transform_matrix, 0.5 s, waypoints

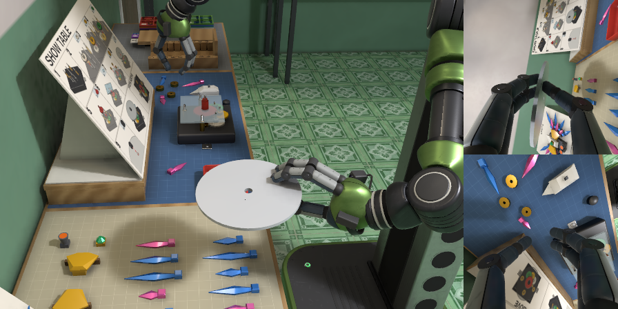R 561 -273 113, 0 0 -100, -91 42 0, 28, tips 0 -23 145, 12 23 146, -12 23 146. L 384 335 177, 88 -45 17, 15 -8 -98, 0, tips 0 9 144, 12 -7 146, -12 -6 146. Base. Camera 528 928 625, -9 -83 -56, -100 9 2
right matrix: -0.415 -0.910 -0.004 0.561 -0.910 0.415 0.003 -0.273 -0.001 0.005 -1.000 0.113; gripper: 0.028; thumb: 0.000 -0.023 0.145; index: 0.012 0.023 0.146; middle: -0.012 0.023 0.146
left matrix: -0.459 0.152 0.875 0.384 -0.888 -0.082 -0.452 0.335 0.003 -0.985 0.173 0.177; gripper: 0.000; thumb: 0.000 0.009 0.144; index: 0.012 -0.007 0.146; middle: -0.012 -0.006 0.146
base: 0.000 0.000 0.000

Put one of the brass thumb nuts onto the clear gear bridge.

right matrix: -0.561 -0.828 0.000 0.579 -0.828 0.561 0.000 -0.313 0.000 0.000 -1.000 0.066; gripper: 0.031; thumb: 0.000 -0.025 0.145; index: 0.012 0.024 0.146; middle: -0.012 0.024 0.146
left matrix: -0.459 0.154 0.875 0.384 -0.889 -0.081 -0.452 0.336 0.001 -0.985 0.174 0.177; thumb: 0.000 -0.016 0.130; index: 0.012 0.019 0.131; middle: -0.012 0.017 0.132
